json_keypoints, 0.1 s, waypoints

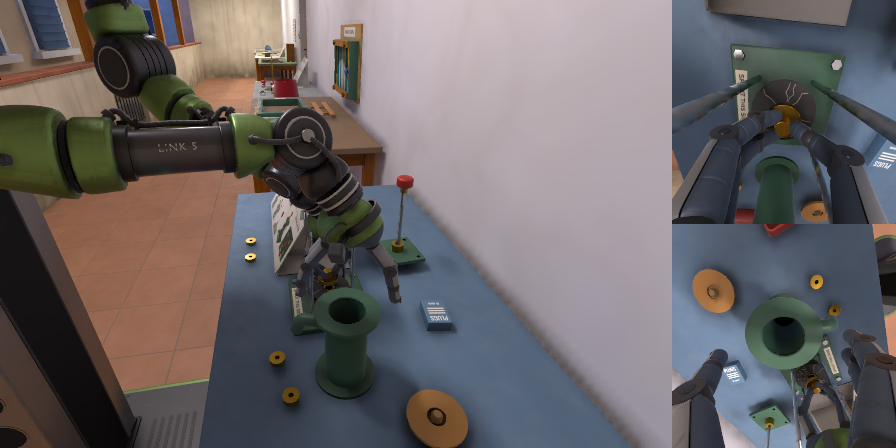R 482 -176 912, 0 0 -100, -93 36 0, 126, tips 0 -73 145, 12 71 147, -12 72 147. L 485 6 816, 0 0 -100, 100 -2 0, 7, tips 0 14 145, 12 -11 147, -12 -11 146. Base. Camera 378 -580 1259, 18 86 -49, 98 -20 1
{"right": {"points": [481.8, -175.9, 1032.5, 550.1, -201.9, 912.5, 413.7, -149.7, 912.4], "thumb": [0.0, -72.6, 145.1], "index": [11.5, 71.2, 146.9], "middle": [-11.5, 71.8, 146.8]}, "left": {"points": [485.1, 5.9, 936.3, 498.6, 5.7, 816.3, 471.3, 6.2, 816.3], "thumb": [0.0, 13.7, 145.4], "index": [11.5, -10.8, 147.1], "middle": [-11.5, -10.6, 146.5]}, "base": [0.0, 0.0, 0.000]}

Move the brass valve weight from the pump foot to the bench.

{"right": {"points": [481.4, -176.3, 1032.4, 550.2, -202.1, 912.6, 413.8, -149.8, 912.1], "thumb": [0.0, -73.2, 145.0], "index": [11.5, 71.3, 146.8], "middle": [-11.5, 72.3, 146.8]}, "left": {"points": [485.3, 5.9, 938.8, 495.1, 5.8, 818.8, 475.1, 6.2, 818.8], "thumb": [0.0, 0.2, 139.9], "index": [11.5, 1.7, 142.1], "middle": [-11.5, -0.6, 142.5]}, "base": [-0.1, 0.3, 0.000]}
